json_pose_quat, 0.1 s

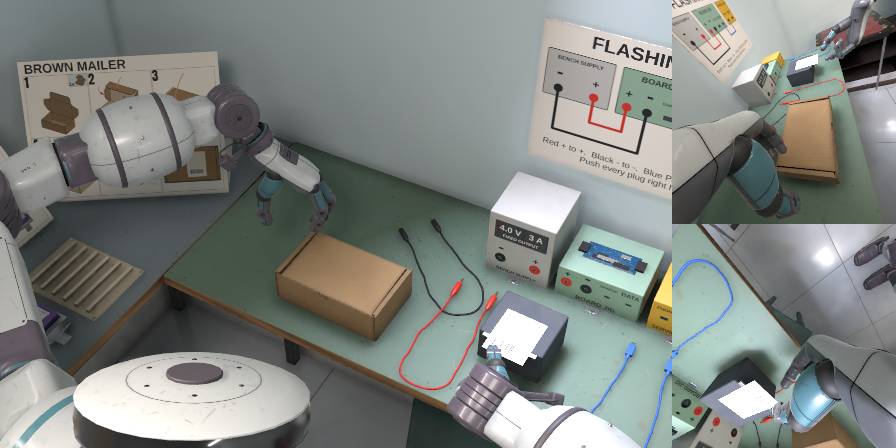R 684 -126 91, 89 39 -22, -24 2 -97, 13, tips 21 35 153, 23 81 155, 9 54 93. L 759 329 139, -10 9 -99, -54 83 12, 68, tips 21 -14 153, 30 -102 154, 6 -103 155. Base. Camera -203 -472 1306, 59 43 -69, 56 -83 -4
{"right": {"position": [0.684, -0.126, 0.091], "rotation": [0.543, -0.626, 0.464, -0.311], "gripper": 0.013, "thumb": [0.021, 0.035, 0.153], "index": [0.023, 0.081, 0.155], "middle": [0.009, 0.054, 0.093]}, "left": {"position": [0.759, 0.329, 0.139], "rotation": [0.033, 0.286, -0.956, -0.055], "gripper": 0.068, "thumb": [0.021, -0.014, 0.153], "index": [0.030, -0.102, 0.154], "middle": [0.006, -0.103, 0.155]}, "base": [0.000, 0.000, 0.000]}

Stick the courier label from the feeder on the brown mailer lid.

{"right": {"position": [0.691, -0.130, 0.077], "rotation": [0.552, -0.629, 0.447, -0.315], "thumb": [0.021, 0.034, 0.153], "middle": [0.008, 0.054, 0.093]}, "left": {"position": [0.759, 0.330, 0.138], "rotation": [0.034, 0.286, -0.956, -0.055], "gripper": 0.069}}
